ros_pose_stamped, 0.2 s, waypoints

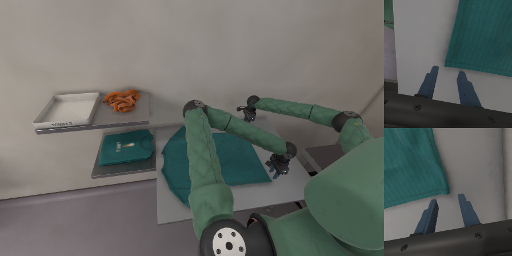R 946 -191 88, 8 0 -100, 100 1 8, 37. L 495 -201 88, 0 1 -100, 100 0 0, 35. Base. Camera -29 343 966, 73 -9 -67, -11 -99 2
right_pose: {position: {x: 0.9459, y: -0.1909, z: 0.0884}, orientation: {x: 0.705, y: 0.708, z: 0.029, w: 0.029}}
right_gripper: {position: 0.0372}
left_pose: {position: {x: 0.4952, y: -0.2010, z: 0.0878}, orientation: {x: -0.705, y: -0.709, z: -0.002, w: 0.003}}
left_gripper: {position: 0.0351}
base: {forward: 0.0000, left: 0.0000, turn_left: 0.000}

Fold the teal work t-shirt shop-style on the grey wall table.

right_pose: {position: {x: 0.9462, y: -0.1902, z: 0.0759}, orientation: {x: 0.709, y: 0.703, z: 0.030, w: 0.031}}
left_pose: {position: {x: 0.4972, y: -0.2014, z: 0.0753}, orientation: {x: -0.705, y: -0.709, z: 0.001, w: 0.006}}
base: {forward: 0.0000, left: -0.0002, turn_left: 0.000}
